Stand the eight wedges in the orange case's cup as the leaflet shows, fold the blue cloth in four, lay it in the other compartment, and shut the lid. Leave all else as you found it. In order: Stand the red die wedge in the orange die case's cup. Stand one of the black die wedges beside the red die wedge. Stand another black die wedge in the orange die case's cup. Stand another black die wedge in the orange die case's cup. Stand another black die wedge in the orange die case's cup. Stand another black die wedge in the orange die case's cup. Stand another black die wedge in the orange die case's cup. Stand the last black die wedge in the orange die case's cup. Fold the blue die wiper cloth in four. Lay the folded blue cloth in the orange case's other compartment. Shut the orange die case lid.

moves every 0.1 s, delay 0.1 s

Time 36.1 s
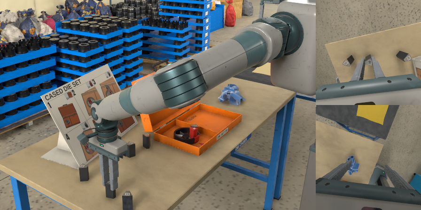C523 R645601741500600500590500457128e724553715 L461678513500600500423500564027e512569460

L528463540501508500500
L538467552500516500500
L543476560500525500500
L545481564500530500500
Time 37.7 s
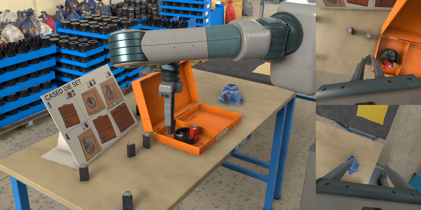C523 R645601741500600500590500457128e725553715 L513656590500600500538501593027e477562522

L547493565500523499500e495495601
L545496562e502499595
L535506548e505507573
L524514530e505511548
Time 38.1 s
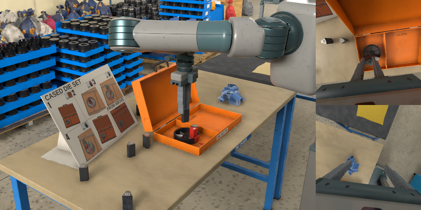C523 R646602741500600500590500457128e725552715 L528654612500600499559501580027e476561554

L512514513
L504508504
hold
L500500499501500500500
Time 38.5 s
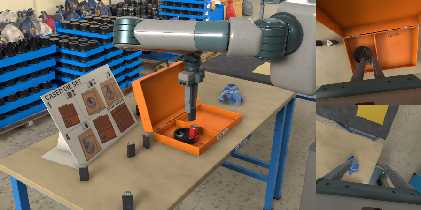C523 R646601741500600500590500457128e725553715 L532658617500600500560500580027e477564559

hold
hold
hold
L500504498
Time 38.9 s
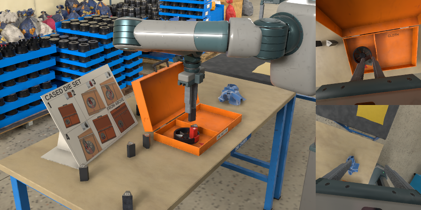C523 R646602741500600500590500457128e725553715 L532659618500600500560500580027e477564559

L500511497
L500521497
L500528498
L500530498
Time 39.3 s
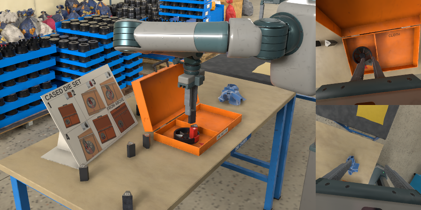C523 R646602741500600500590500457128e725553715 L532663617500600500560500580027e477568560

L500528499
L500523499
L501519499
L500514499
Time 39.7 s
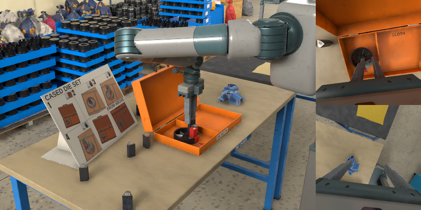C523 R646602741500600500590500457128e725553715 L532672617500600500560500580027e477574560

L500509499500499500510
L500504499
L500502499
hold
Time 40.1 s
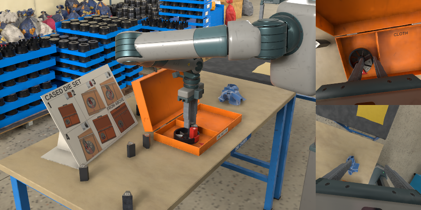C523 R646602741500600500590500457128e725553715 L532675617500600500559500581037e478576561

L500498499
L500488498e499488501
L498476497500500500503
L489463492
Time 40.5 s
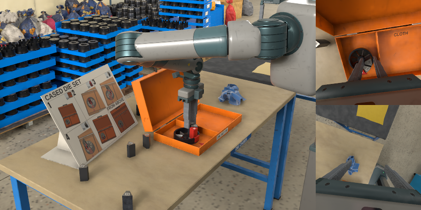C523 R646602741500600500590500457128e725553715 L532674617500600500559500581037e477573561

L477458484500500500506
L461466474
L447479465500499500503
L439491460e497487425
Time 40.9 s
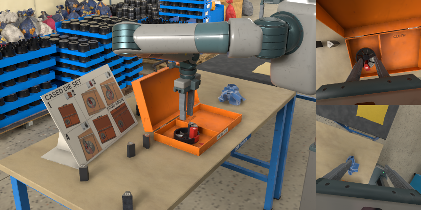C523 R646602741500600500590500457128e725553715 L524662612500600500559500581047e475565546

L435498457500498500503e502492426
L434501457e506494430
L434502457e509497435
L434503457500499501500e511499441
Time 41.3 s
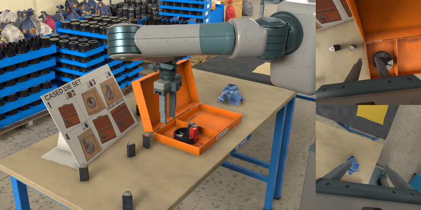C523 R646601741500600500590500457128e725552715 L503661599501600500558499582050e477562521

L434505457500498501500e512501448
L435508457e512503456
L438511460e511503465
L453518469
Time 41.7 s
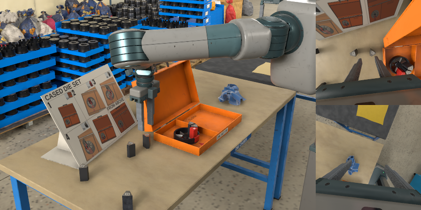C523 R646602741500600500590500457128e725552715 L482663585501600500556499583050e481563505

L470523480
L486519490
L495511496
hold
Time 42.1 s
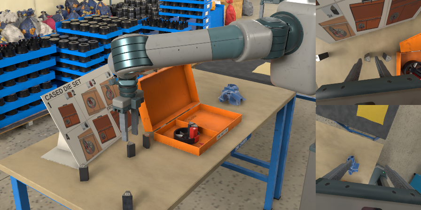C523 R645601741500600500590500457128e725552715 L472670579500600500556500583050e482565503

hold
hold
L500508498
L499516497500501500500
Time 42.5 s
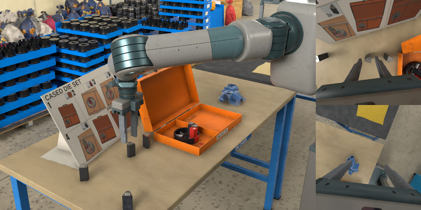C523 R646601741500600500590500457128e725552715 L472670579500600500556500583050e482565503

L499520497
L499517498
L500511499
L501507499500500500460
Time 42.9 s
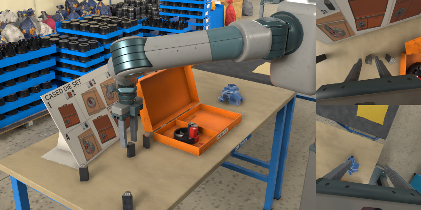C523 R645601741500600500590500457128e725552715 L471676578500600500557500582050e481567504

L501503499500500500460
L500501499500500500461
L500500499
L501496500
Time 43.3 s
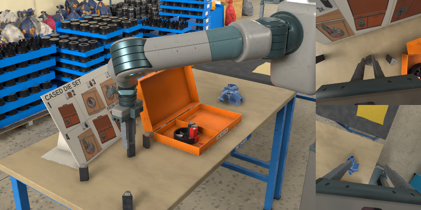C523 R646601741500600500590500457128e725552715 L471677578500600500557500582027e481567505

L503474501500498500500
Re498499501 L508450505500495500500e503483490
L521436515501488500500e502478496
L537438525500481500500
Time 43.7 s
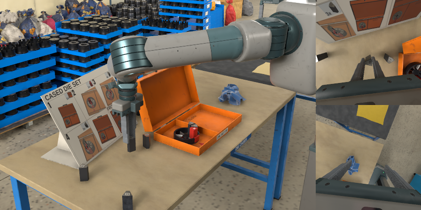C523 R645601741500600500590500457128e725552715 L473666580500600500553500585027e482564502

L551452535500475500500
L560466542499473500500
L565480546500472499500e485491553
Re498503501 L567488547500472499500e484494563
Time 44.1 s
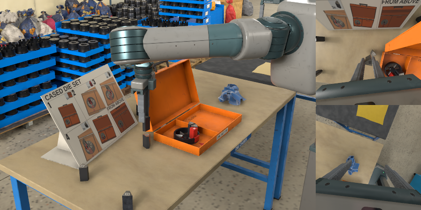C523 R646601741500600500590500457128e725552715 L490653592499600500526501596027e479559513

L569494547501472499500e488497572
L569498547501472499500e491502577
L569501547501476499500e496504584
L566505545501481499500
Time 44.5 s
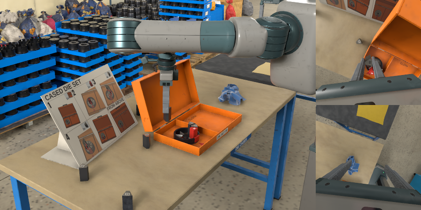C523 R646602741500600500590500457128e725553715 L512652608499600500496500600027e475559537

L551514534500488499500
L534521521
L516518509
L506510502501499500500
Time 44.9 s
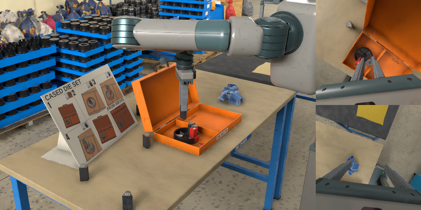C523 R646602742500600500590500457128e725553715 L526658618500600499485501599027e476563555

hold
hold
hold
hold
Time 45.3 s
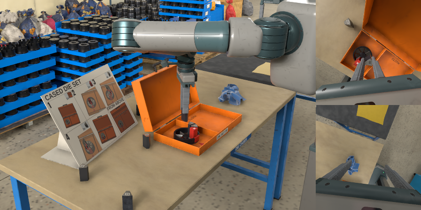C523 R646601741500600500590500457128e725553715 L526659618500600500485500599027e476564555

L500499499
hold
L499499498
hold
L499499498
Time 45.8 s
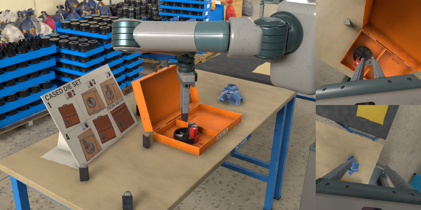C523 R646602741500600500590500457128e725553715 L526659618500600500485500599027e476564555

hold
hold
L500505498
L499511497
L499520497
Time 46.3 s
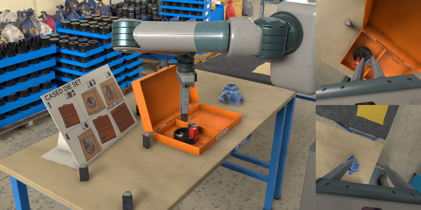C523 R646602741500600500590500457128e725553715 L526660618500600500485500599027e476565555

L499526497
L500529498e501516504
L500528498
L501523499
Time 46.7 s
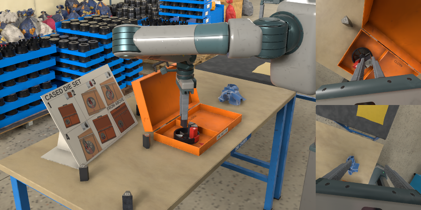C523 R646602741500600500590500457128e725553715 L525668617500600500485500599027e476571556

L500519499
L501513499
L500509498500500500510
L500505498500500500500
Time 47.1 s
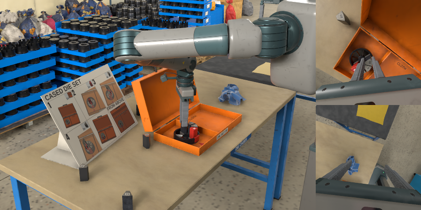C523 R646602741500600500590500457128e725553715 L526675618500600500485500599027e477574556

hold
L500500499
L500497499
L500487499
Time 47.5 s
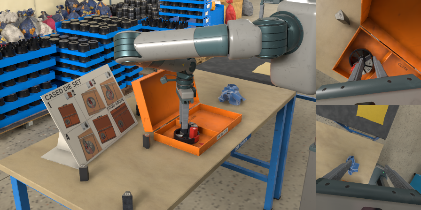C523 R646602741500600500590500457128e725553715 L526676617500600500485500599037e477575556

L498475498500500500505
L489461492500499500500
L476453485500499500510
Re498499501 L459458474500498500500e495467447
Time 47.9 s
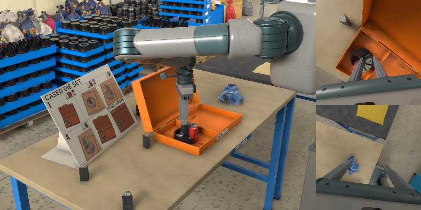C523 R646602741500600500590500457128e725553715 L524668616500600500485500599037e476568551

L444470466500497500513e497474433
L435483459500497500500e502484429
L431493458500497500500e505491429
L433508459500497500500
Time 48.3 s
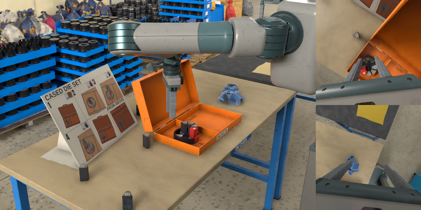C523 R646601741500600500590500457128e725553715 L506658606500600500482500598050e476561529

L440522463500497500500
L458534473
L476537485
L491527494
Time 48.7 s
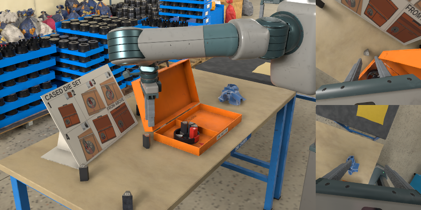C523 R646601741500600500590500457128e725553715 L488665595501600501479500598050e478565517

hold
hold
hold
hold
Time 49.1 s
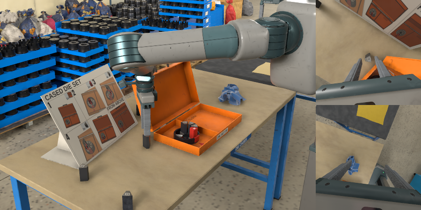C523 R646602741500600500590500457128e725553715 L487670594501600500479500598050e478567517

hold
L500500499
L500501499
L500508498500499500500
L499516497500498500500
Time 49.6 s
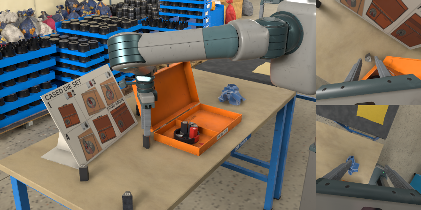C523 R646602741500600500590500457128e725553715 L487671594500600500479500598050e478567517

L499519497
L500518498e499507509
L500512499e499504507
L501507499500500501460e499502506
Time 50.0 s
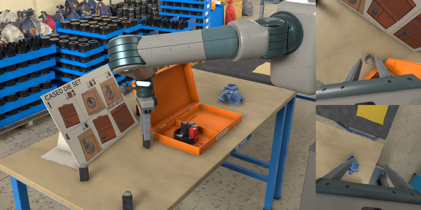C523 R646601741500600500590500457128e725552715 L487676594501600500477500597050e477569519

L500503499500500501460e499500504
L501500499500500500460e499499504
L500500499500500500490e499499503
L501496500500499500490e500500500
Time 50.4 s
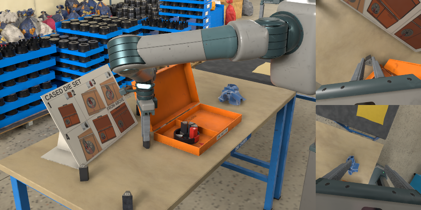C523 R646602741500600500590500457128e725553715 L487678594500600500477500597027e477569520

L505477502500494500490e500492498
L512455506500488500500e500483496
L527446514500479500500e498481506
L542448522500471500500e496484520
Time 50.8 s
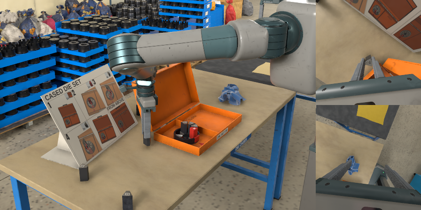C523 R645601741500600500590500457128e725553715 L488670595500600500469500595027e477565519

L554459529500465500500e494489536
L560468534500463500500e494493550
L564477535500464500500e495497560
L563485534500468500500e496501563
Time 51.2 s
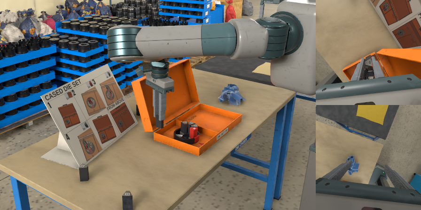C523 R646602741500600500590500457128e725553715 L505657605499600500436500577027e475562533

L549499525501478499500e500506551
L532512515501488499500e501510535
L515515506
L506510501
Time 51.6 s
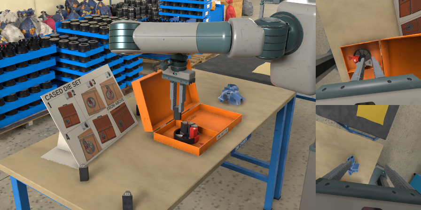C523 R646602742500600500590500457128e725553715 L520657613500600500420500560027e475565546

hold
hold
hold
hold
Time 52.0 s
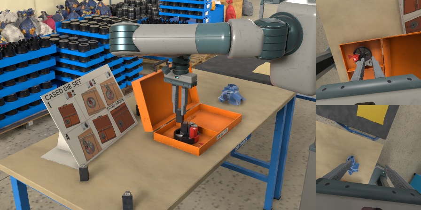C523 R646601741500600500590500457128e725553715 L521659614500600500419500559027e475565547

hold
L500504498
L501511498
L501520498
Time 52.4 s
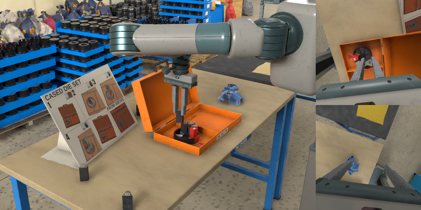C523 R646602741500600500590500457128e725553715 L521660613500600500420500559027e475566547

L501526499
L500528499
L500527499
L500523498
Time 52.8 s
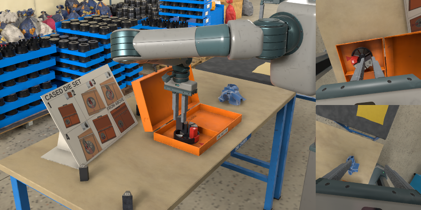C523 R646602741500600500590500457128e725553715 L521670613500600500420500559027e476572548

L500518498
L500513498
L500509499500500500510
hold
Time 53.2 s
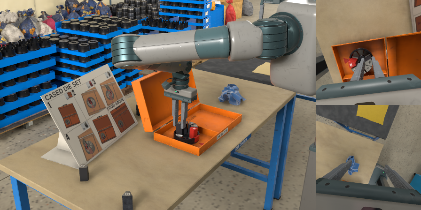C523 R646602741500600500590500457128e725553715 L521675613500600500420500559031e476576548

hold
hold
L500498499
L500488499e499490501
L498476497
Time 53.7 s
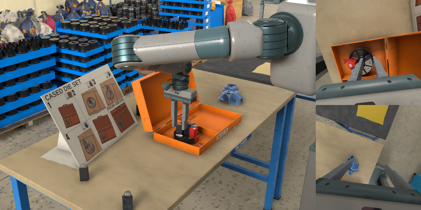C523 R646602741500600500590500457128e725553715 L521675613500600500420500559037e476576549

L489464489500498500503
L478459479500497500505
L463467465500495500500
L451479455500493500500e503482431
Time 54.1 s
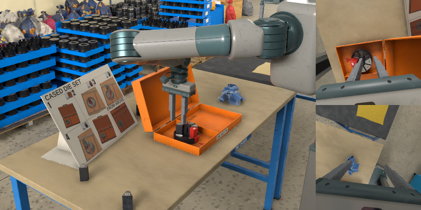C523 R646602741500600500590500457128e725553715 L517665610500600500418500558042e475568539

L443490448500492500500e508489424
L440495446500491500504e512490426
L440498445500491500500
L440499446500491500500
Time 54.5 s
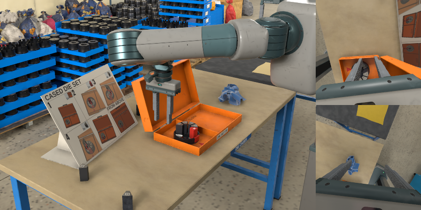C523 R646601741500600500590500457128e725553715 L499661594500600500414500550046e479564513

L440500446500491500500
L440501445499491501504
L439502445499491501500
L439502445499491501500
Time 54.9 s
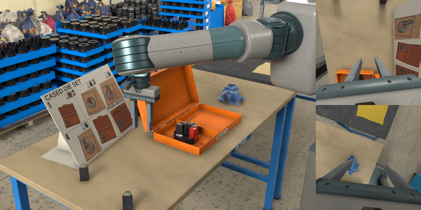C523 R646601741500600500590500457128e725553715 L479661576501600500409500541050e486565494

L439502445500491501500
L440503446500491501500
L440503446500491501500
L440504446500492501500
